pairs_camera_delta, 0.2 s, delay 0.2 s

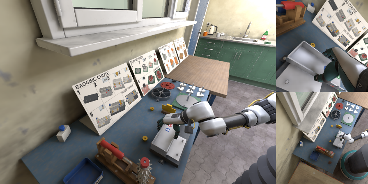R 154 212 647, -4 83 55, -84 -33 43, 72, tips 15 4 125, 21 90 126, 4 91 125, -12 91 122, -27 90 109. Base. Camera 586, 4 -83 -55

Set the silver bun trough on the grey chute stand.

position x=+0 y=+0 z=+0 rotation rx=-0.1 ry=+0.0 rz=+0.0 grip=+5 thumb thumb_x=+0 thumb_y=-3 thumb_z=+0 index index_x=+0 index_y=+4 index_z=+0 middle middle_x=+0 middle_y=+3 middle_z=+0 ring ring_x=+0 ring_y=+3 ring_z=+0 little little_x=+0 little_y=+3 little_z=-1 | base forward=+0 left=+0 turn_left=+0.0
